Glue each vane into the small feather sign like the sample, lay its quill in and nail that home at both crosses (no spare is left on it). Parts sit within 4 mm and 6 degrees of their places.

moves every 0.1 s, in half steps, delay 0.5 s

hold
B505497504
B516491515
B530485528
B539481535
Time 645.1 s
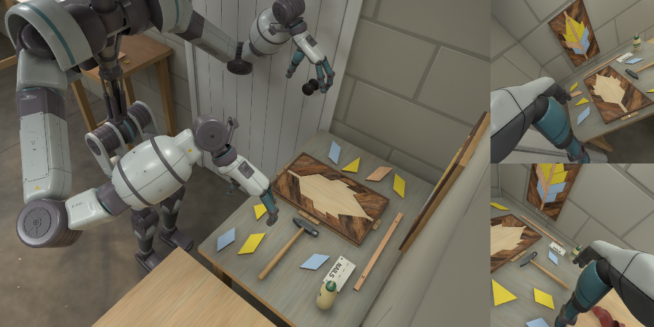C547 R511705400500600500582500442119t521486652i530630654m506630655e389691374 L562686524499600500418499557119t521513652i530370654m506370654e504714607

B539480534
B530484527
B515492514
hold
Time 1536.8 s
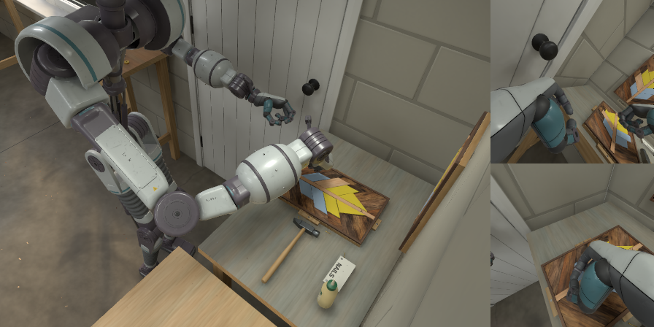C547 R563739471460579546591538514000t524549633i528565635m509555581e460702389 L548743531528540413405498469002t524458634i527426636m509446593e419711641

R503508497533514490500 L520502406504500499500
R501510498530518489500 L520500406506500498500e547558432
R500508500530520487500 L518500407e548554429
R501510502528522488500 L516504414504500499500e539550428
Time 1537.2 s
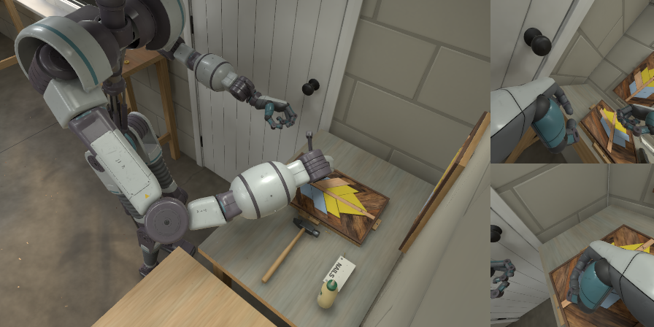C547 R565739472465565567593530520000t524549633i528565635m509555581e452711390 L550744521527541413405498469002t524458634i527426636m509446593e423719635

R499516502526524490500 L512514430e527542436
R501510502524524489500 L510514443e517532445
R499522502517518493500 L505526455e505526453
R501528502509512495500 L505530461e500524456
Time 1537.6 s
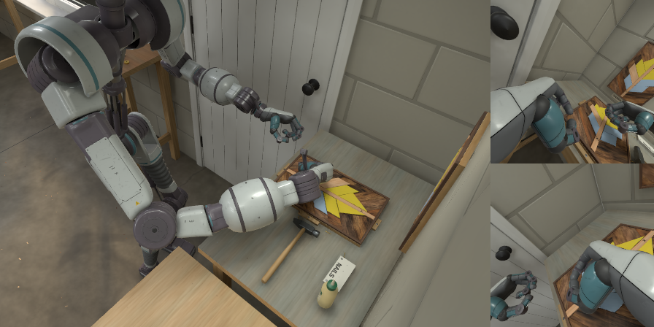C547 R566740472478551583597517515000t524549633i528565635m509555581e442721393 L554744501528543414405500469002t524458634i527426636m509446593e433732619

R501534502504506499500 L505530467e499520461
R500538500 L504528472e499516467
R500524500 L504514484e499508482
Le500502494
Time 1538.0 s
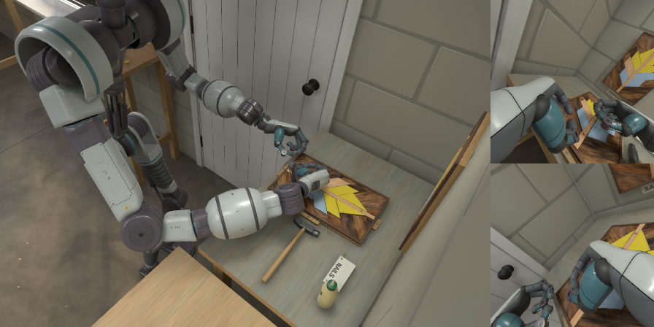C547 R567742473495537593600509502000t524549633i528565635m509555581e431731399 L557748488528545415405501469002t524458634i527426636m509446593e437740607

L498500501
hold
R498500501499500498500
R490502503501498496500
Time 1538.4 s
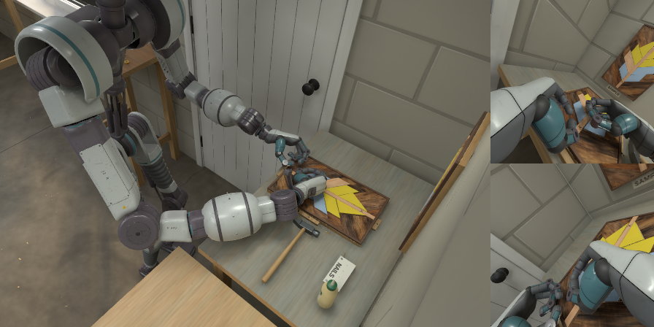C547 R567749473498535594600509499000t524549633i528565635m509555581e429733402 L558753482528544415405501469002t524458634i527426636m509446593e436743600

R481506506500498494500
R476506509500496492500
R474504510500496492500
R476506509502496491500 L500500500
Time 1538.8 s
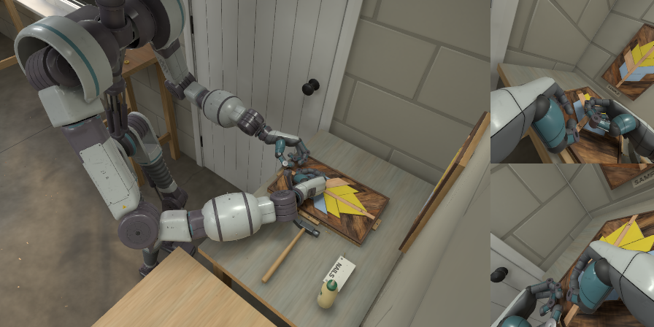C547 R567749473498536593600508499000t524549633i528565635m509555581e429733402 L557753482528544415405501469002t524458634i527426636m509446593e436743600

R477508507502496493500
R485510506501498496500
R494508502
R498508501500498500500
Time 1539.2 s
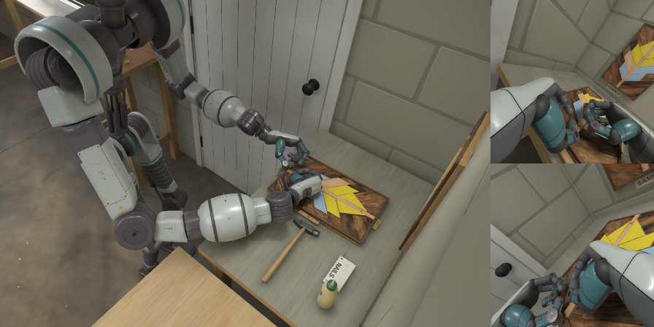C547 R562750475497536593600503502000t524549633i528565635m509555581e425736402 L557753482528544415405501469002t524458634i527426636m509446593e436743600

hold
hold
hold
hold
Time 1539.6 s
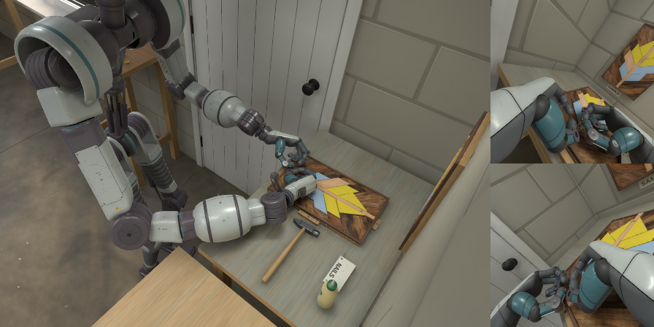C547 R559752476497536593600499503000t524549633i528565635m509555581e422737404 L558753482528544415405501469002t524458634i527426636m509446593e436743600

R502502499t500501500m500500501
R502504499i500499500m500500502
Rm500500503
R499504498
Rt500502499i500498499m500500502
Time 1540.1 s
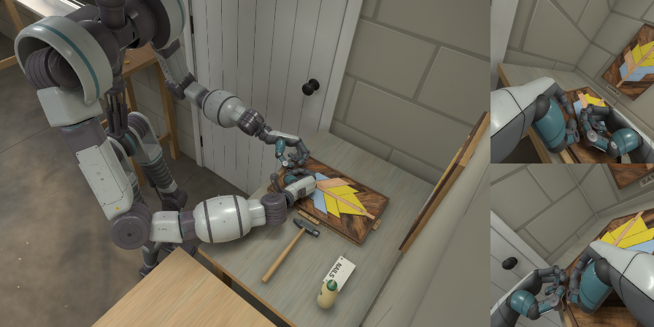C547 R559752476497535593600499504000t524549633i528565635m509555581e422737404 L558753482528544415405501469002t524458634i527426636m509446593e436743600

R501506498m500500501
Rt500503499m500500499
hold
Ri500497499m500501498
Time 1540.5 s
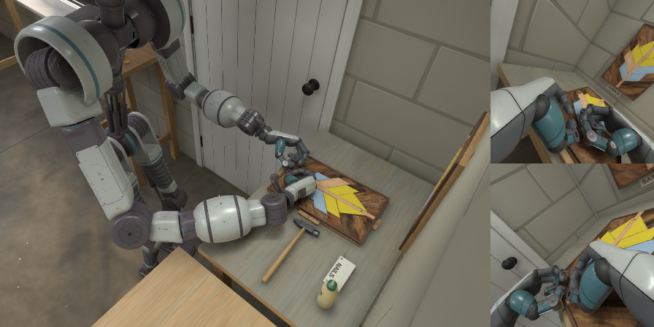C547 R559753476497536593600499504000t524549633i528565635m509555583e422737404 L557753482528544415405501469002t524458634i527426636m509446593e436743600

hold
hold
R499506498t501504498i501497498m500500499
hold
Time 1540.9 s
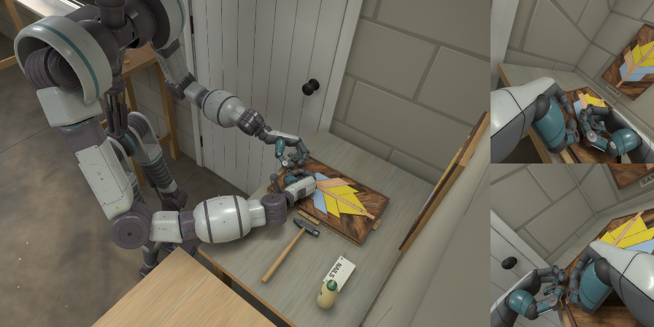C547 R559753476497536593600499504000t524550633i528565635m509555583e422737404 L557753482528544415405501469002t524458634i527426636m509446593e436743600

Rt500504498
R499506498
hold
hold
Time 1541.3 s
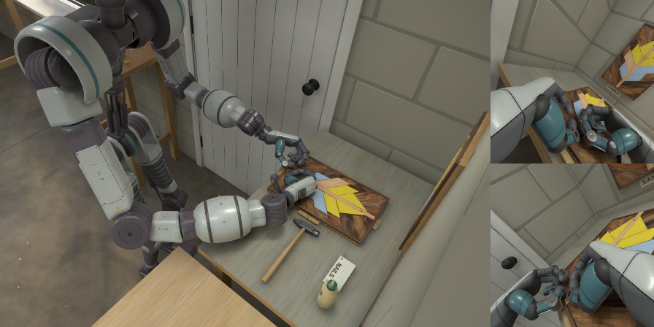C547 R559753475497536593600499504000t524550633i528564635m508555582e422737404 L557753482528544415405501469002t524458634i527426636m509446593e436743600

Rt500503499
Rm501500500
Rt500502499i500498499m501499501
Rm501499502
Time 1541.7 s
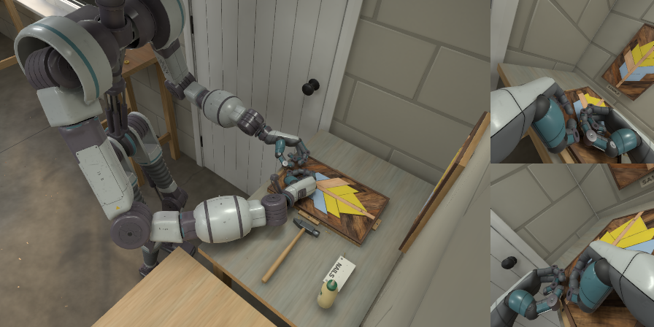C547 R559753475497536593600498504000t524550633i528564635m508555581e422737404 L557753482528544415405501469002t524458634i527426636m509446593e436743600

hold
Rm500500502
hold
hold
